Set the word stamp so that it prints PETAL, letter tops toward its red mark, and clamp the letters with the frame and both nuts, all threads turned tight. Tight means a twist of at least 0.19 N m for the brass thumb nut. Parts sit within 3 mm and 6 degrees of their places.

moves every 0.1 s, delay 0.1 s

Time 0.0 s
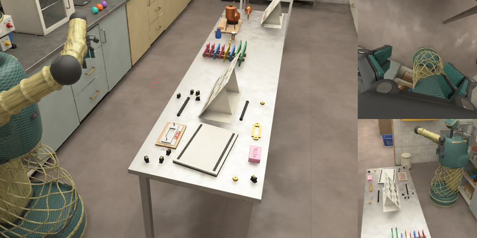C537 R374705650499600500488500401112e392651531

hold
B500500503
B500500511
B500500522
B500500533
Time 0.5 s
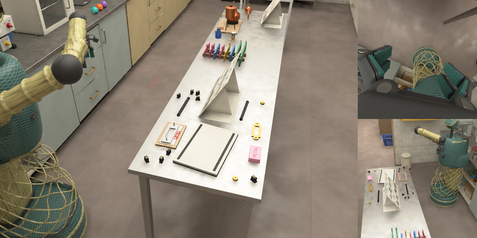C537 R373705652499600500490500401112e392652532

R499500502 B500500544
B500500553
B500500561
B500500567
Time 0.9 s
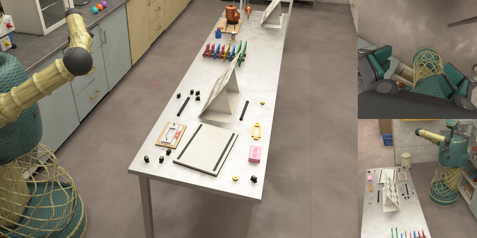C537 R360705669499600500507500400112e400651555

B500500572
B500500576
R499500501 B500500578
B500500579
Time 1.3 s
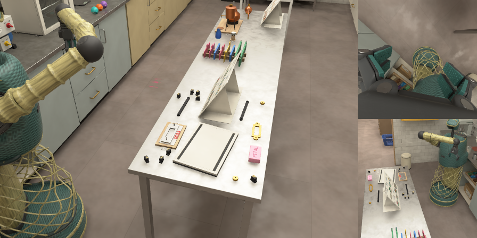C537 R340705688499600500529500404112e404651587

B500500577
B500500575
B500500570
B500500563
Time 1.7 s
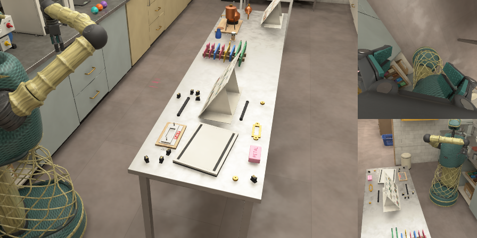C537 R315705702500600499550500413112e401651618

B500500556
R501500499 B500500547
B500500537
B500500527
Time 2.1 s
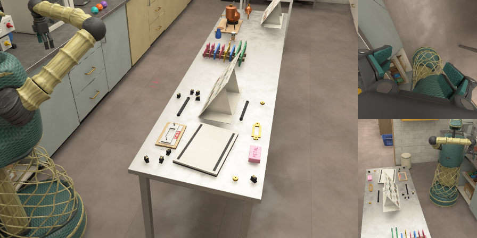C537 R298705708500600499562500422112e396651637

B500500516
R501500499
B505500501
B511500499
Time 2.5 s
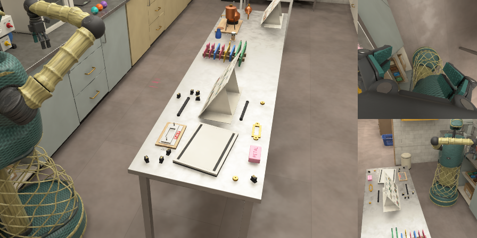C537 R295705708500600500564500423112e395652641

R501500502 B518500499
B525500500
B532500500
B538500500
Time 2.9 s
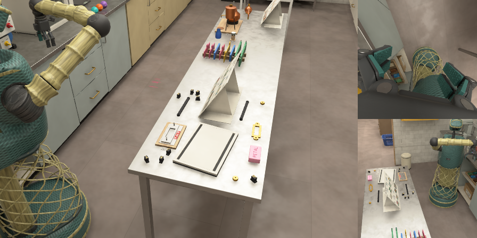C537 R302705714500600500564500423112e400651645

B544500500
B549500500
B554500500
B559500500
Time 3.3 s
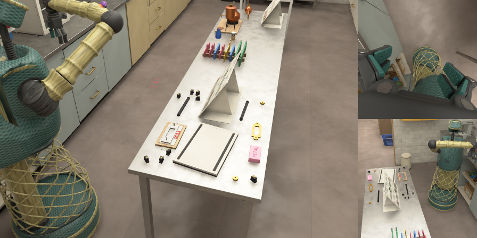C537 R318705727500600499564500423112e415651657

B563500500
B566500501
B568500501
B570500500
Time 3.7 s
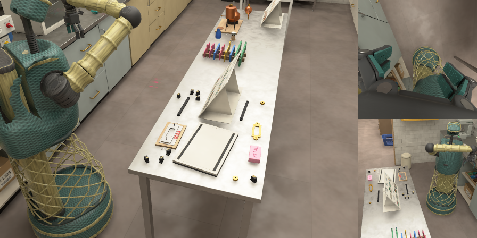C537 R342705747500600499564500424112e441651680

B571500500
B572500501
B572500501
B571500500
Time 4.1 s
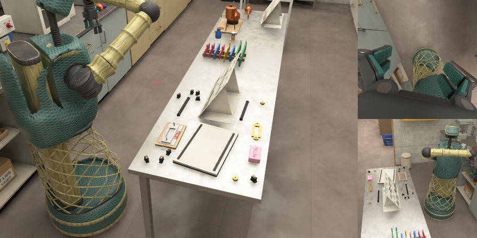C537 R366705768500600499565500424112e465651700

B570500500
B566500501
B563500501
B560500500
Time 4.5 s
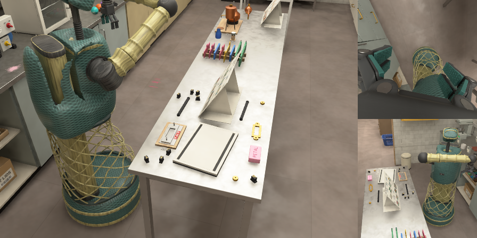C537 R386705785500600499565500424112e483652715

R500500500 B555500500
B551500500
B546500500
B540500500
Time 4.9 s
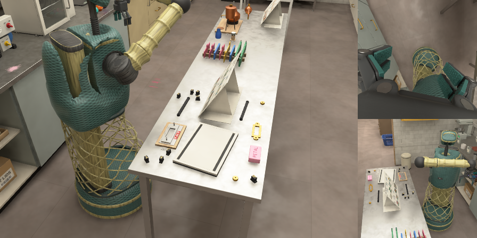C537 R404705800500600499565500424112e502652731

B534500501
B528500501
B521500500
B513500500
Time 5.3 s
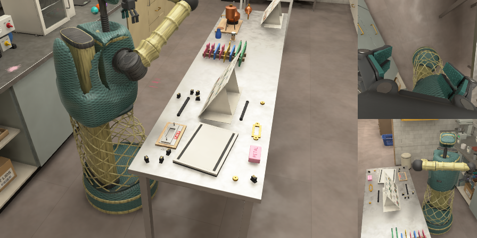C537 R416705810499600499565500424112e515652742

B506500500
B502500496
B500500488
B499500477
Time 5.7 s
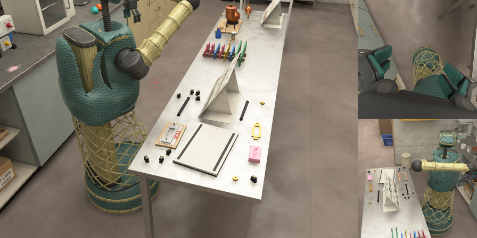C537 R417705810500600499564500423112e516652743

R501500499 B499500467
B500500457
B500500448
R501500500 B500500440
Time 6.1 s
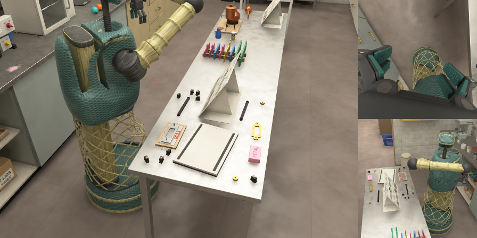C537 R431705806500600499555500417112e521651730

B500500434
R500499499 B499500428
B499500424
B500500422
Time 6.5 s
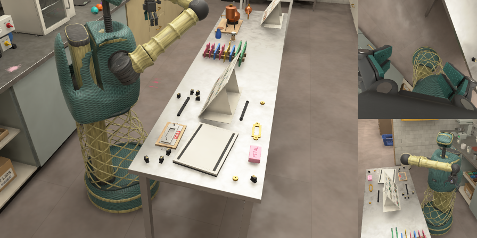C537 R454705795499600499537500407112e526652703

R500500500 B500500422
B500500421
B500500423
B500500427
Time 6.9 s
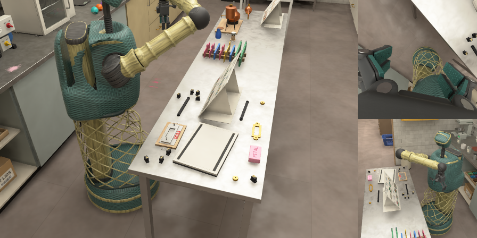C537 R477705777499600500514500401112e525652670

B500500434
B500500440
B500500447
B500500456
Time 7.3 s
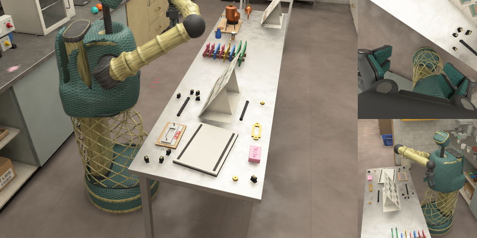C537 R493705756499600500492500400112e516652638

B500500465
R499500502 B500500476
B500500487
hold
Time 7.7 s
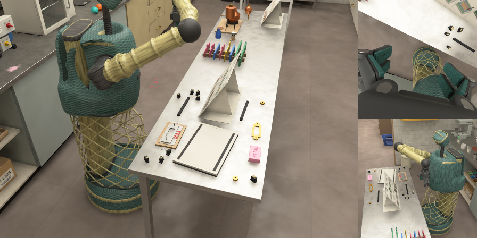C537 R498705748499600500484500401112e511652628

R500500501
hold
hold
hold
R500497500
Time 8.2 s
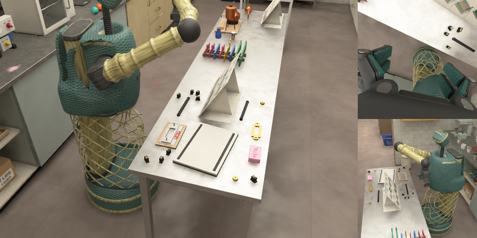C537 R498705748499600500484500401112e511651628

R500493500e500493500
R500487500e500486500
R499482500e500482500
R499478500e500480500
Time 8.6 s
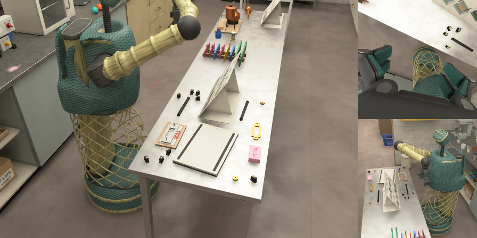C537 R498701748499600500484500401112e511648628

R500474500e499477500
R500477500e499478500
R500480500e500480500
R500481500e500480500
